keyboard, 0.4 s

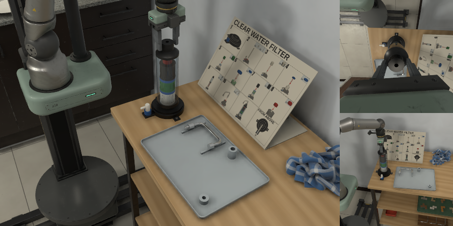R -9 629 1081, 1 100 0, 82 0 57, 54. Base. Camera 906, 0 65 76, 100 0 0

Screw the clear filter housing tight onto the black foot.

> q47
